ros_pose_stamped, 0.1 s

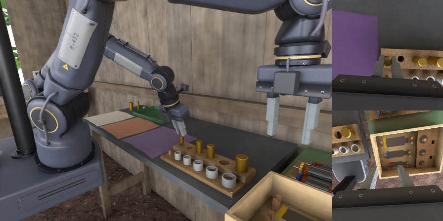R 359 -623 214, 0 0 -100, 0 -100 0, 47. L 445 -230 85, 34 0 -94, 0 -100 0, 15. Base. Camera -17 -752 359, 58 77 -26, 79 -62 -6
right_pose: {position: {x: 0.3594, y: -0.6231, z: 0.2144}, orientation: {x: 1.000, y: -0.001, z: -0.001, w: 0.000}}
right_gripper: {position: 0.0474}
left_pose: {position: {x: 0.4448, y: -0.2300, z: 0.0846}, orientation: {x: -0.985, y: 0.001, z: -0.172, w: 0.001}}
left_gripper: {position: 0.0154}
base: {forward: 0.0000, left: 0.0000, turn_left: 0.000}

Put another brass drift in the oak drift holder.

right_pose: {position: {x: 0.3594, y: -0.6233, z: 0.2143}, orientation: {x: 1.000, y: -0.001, z: -0.001, w: 0.000}}
left_pose: {position: {x: 0.4446, y: -0.2302, z: 0.0818}, orientation: {x: -0.985, y: 0.001, z: -0.172, w: 0.000}}
left_gripper: {position: 0.0110}
